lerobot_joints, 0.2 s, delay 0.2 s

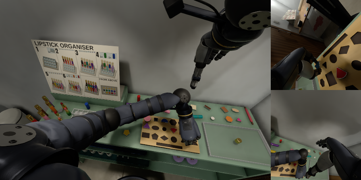R joints 147 19 -114 116 100 -67 91, 441 -13 415, 0 0 -100, 100 0 0, 96, tips 15 -12 123, 21 106 124, 4 106 125, -13 107 122, -28 104 102. L joints 41 3 -53 79 76 -92 -111, 414 -104 50, 13 -38 -92, 94 33 0, 9, tips 17 -29 124, 15 -62 126, 6 -44 66, -10 -42 59, -22 -41 53. Torso joints 753. Base. Camera 122 33 642, 60 27 -75, 41 -91 0
{"right_j1.pos": 146.9, "right_j2.pos": 18.8, "right_j3.pos": -114.2, "right_j4.pos": 115.6, "right_j5.pos": 100.5, "right_j6.pos": -66.7, "right_j7.pos": 90.6, "right_grip.pos": 100, "right_thumb_x.pos": 14.9, "right_thumb_y.pos": -12.0, "right_thumb_z.pos": 123.1, "right_index_x.pos": 21.1, "right_index_y.pos": 105.6, "right_index_z.pos": 124.2, "right_middle_x.pos": 3.9, "right_middle_y.pos": 106.3, "right_middle_z.pos": 125.3, "right_ring_x.pos": -12.5, "right_ring_y.pos": 106.7, "right_ring_z.pos": 121.6, "right_little_x.pos": -28.2, "right_little_y.pos": 104.4, "right_little_z.pos": 102.2, "left_j1.pos": 40.5, "left_j2.pos": 3.2, "left_j3.pos": -53.5, "left_j4.pos": 78.9, "left_j5.pos": 76.1, "left_j6.pos": -91.8, "left_j7.pos": -110.9, "left_grip.pos": 9, "left_thumb_x.pos": 16.8, "left_thumb_y.pos": -28.9, "left_thumb_z.pos": 124.4, "left_index_x.pos": 15.3, "left_index_y.pos": -61.5, "left_index_z.pos": 125.5, "left_middle_x.pos": 6.4, "left_middle_y.pos": -44.1, "left_middle_z.pos": 65.9, "left_ring_x.pos": -9.7, "left_ring_y.pos": -41.6, "left_ring_z.pos": 58.6, "left_little_x.pos": -21.9, "left_little_y.pos": -41.4, "left_little_z.pos": 53.0, "t1.pos": 752.9, "forward.pos": 0.0, "left.pos": 0.0, "turn_left.pos": 0.0}

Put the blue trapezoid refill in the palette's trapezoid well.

{"right_j1.pos": 146.9, "right_j2.pos": 18.7, "right_j3.pos": -114.1, "right_j4.pos": 115.5, "right_j5.pos": 100.6, "right_j6.pos": -66.7, "right_j7.pos": 90.5, "right_grip.pos": 100, "right_thumb_x.pos": 14.9, "right_thumb_y.pos": -12.0, "right_thumb_z.pos": 123.1, "right_index_x.pos": 21.1, "right_index_y.pos": 105.6, "right_index_z.pos": 124.3, "right_middle_x.pos": 3.9, "right_middle_y.pos": 106.3, "right_middle_z.pos": 125.3, "right_ring_x.pos": -12.6, "right_ring_y.pos": 106.7, "right_ring_z.pos": 121.6, "right_little_x.pos": -28.2, "right_little_y.pos": 104.3, "right_little_z.pos": 102.2, "left_j1.pos": 45.8, "left_j2.pos": -2.5, "left_j3.pos": -58.8, "left_j4.pos": 65.9, "left_j5.pos": 79.7, "left_j6.pos": -88.4, "left_j7.pos": -118.6, "left_grip.pos": 0, "left_thumb_x.pos": 17.5, "left_thumb_y.pos": -36.6, "left_thumb_z.pos": 122.5, "left_index_x.pos": 16.9, "left_index_y.pos": -54.3, "left_index_z.pos": 123.6, "left_middle_x.pos": 6.3, "left_middle_y.pos": -44.0, "left_middle_z.pos": 66.1, "left_ring_x.pos": -9.9, "left_ring_y.pos": -41.1, "left_ring_z.pos": 59.1, "left_little_x.pos": -21.4, "left_little_y.pos": -40.6, "left_little_z.pos": 53.6, "t1.pos": 752.7, "forward.pos": 0.0, "left.pos": 0.0, "turn_left.pos": 0.0}
